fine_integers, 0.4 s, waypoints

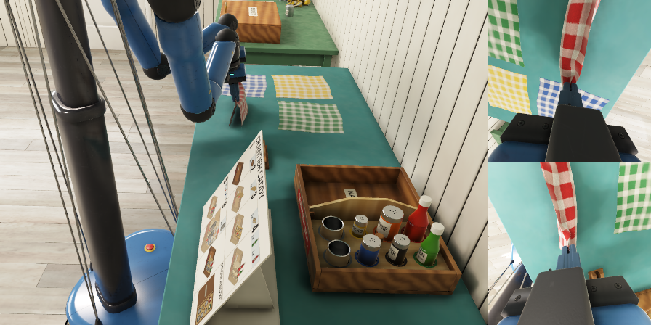R 454 72 114, 19 -2 -98, 80 -58 16, 2. L 559 220 113, 18 -5 -98, -80 58 -18, 2. Base. Camera -358 -1095 799, 49 66 -57, 82 -57 4
45357,7209,11442,27010,13806,2419,240,55894,21952,11326,-13694,26623,-1960,225,0,0,0

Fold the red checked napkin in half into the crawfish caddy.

46011,11395,15413,26805,13554,3271,562,56949,26199,15380,-13162,25940,-2795,499,7,3,1
